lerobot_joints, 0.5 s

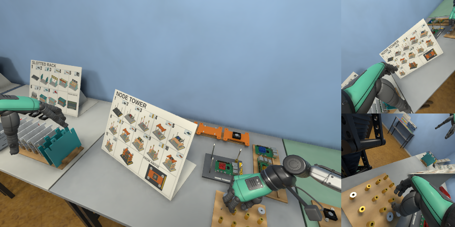R joints 46 64 -71 103 107 -55 -77, 364 -185 59, 0 6 -100, -12 99 6, 23, tips 15 28 125, 24 66 126, 6 65 126, -10 40 66, -22 39 60. L joints 56 108 -51 122 109 -51 -14, 383 372 315, 0 0 -100, -88 47 0, 96, tips 15 12 123, 21 -106 124, 4 -106 125, -13 -107 122, -28 -104 102. Torso joints 339. Base. Head 5 34. Camera 107 8 611, 80 7 -59, 9 -100 0
{"right_j1.pos": 46.4, "right_j2.pos": 64.3, "right_j3.pos": -70.8, "right_j4.pos": 102.8, "right_j5.pos": 107.4, "right_j6.pos": -55.5, "right_j7.pos": -77.5, "right_grip.pos": 24, "right_thumb_x.pos": 15.1, "right_thumb_y.pos": 27.7, "right_thumb_z.pos": 124.5, "right_index_x.pos": 23.5, "right_index_y.pos": 66.1, "right_index_z.pos": 125.9, "right_middle_x.pos": 6.1, "right_middle_y.pos": 65.5, "right_middle_z.pos": 125.7, "right_ring_x.pos": -10.2, "right_ring_y.pos": 40.5, "right_ring_z.pos": 65.6, "right_little_x.pos": -21.7, "right_little_y.pos": 39.1, "right_little_z.pos": 59.6, "left_j1.pos": 56.4, "left_j2.pos": 108.2, "left_j3.pos": -51.4, "left_j4.pos": 122.4, "left_j5.pos": 109.2, "left_j6.pos": -51.5, "left_j7.pos": -13.7, "left_grip.pos": 100, "left_thumb_x.pos": 15.1, "left_thumb_y.pos": 12.0, "left_thumb_z.pos": 123.1, "left_index_x.pos": 21.1, "left_index_y.pos": -105.7, "left_index_z.pos": 124.2, "left_middle_x.pos": 4.0, "left_middle_y.pos": -106.2, "left_middle_z.pos": 125.3, "left_ring_x.pos": -12.5, "left_ring_y.pos": -106.9, "left_ring_z.pos": 121.5, "left_little_x.pos": -28.1, "left_little_y.pos": -104.4, "left_little_z.pos": 102.2, "t1.pos": 338.7, "forward.pos": 0.0, "left.pos": 0.0, "turn_left.pos": 0.0, "pan.pos": 4.9, "tilt.pos": 34.1}

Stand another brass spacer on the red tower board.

{"right_j1.pos": 46.2, "right_j2.pos": 63.1, "right_j3.pos": -71.0, "right_j4.pos": 101.2, "right_j5.pos": 107.5, "right_j6.pos": -56.1, "right_j7.pos": -78.3, "right_grip.pos": 24, "right_thumb_x.pos": 14.7, "right_thumb_y.pos": 27.2, "right_thumb_z.pos": 124.5, "right_index_x.pos": 23.5, "right_index_y.pos": 66.2, "right_index_z.pos": 125.9, "right_middle_x.pos": 6.1, "right_middle_y.pos": 65.5, "right_middle_z.pos": 125.7, "right_ring_x.pos": -10.2, "right_ring_y.pos": 40.5, "right_ring_z.pos": 65.8, "right_little_x.pos": -21.4, "right_little_y.pos": 39.2, "right_little_z.pos": 59.7, "left_j1.pos": 56.4, "left_j2.pos": 108.1, "left_j3.pos": -51.4, "left_j4.pos": 122.3, "left_j5.pos": 109.2, "left_j6.pos": -51.5, "left_j7.pos": -13.7, "left_grip.pos": 100, "left_thumb_x.pos": 15.1, "left_thumb_y.pos": 12.0, "left_thumb_z.pos": 123.1, "left_index_x.pos": 21.1, "left_index_y.pos": -105.7, "left_index_z.pos": 124.2, "left_middle_x.pos": 4.0, "left_middle_y.pos": -106.2, "left_middle_z.pos": 125.3, "left_ring_x.pos": -12.5, "left_ring_y.pos": -106.9, "left_ring_z.pos": 121.5, "left_little_x.pos": -28.1, "left_little_y.pos": -104.4, "left_little_z.pos": 102.2, "t1.pos": 338.7, "forward.pos": 0.2, "left.pos": 0.0, "turn_left.pos": 0.0, "pan.pos": 4.9, "tilt.pos": 34.1}
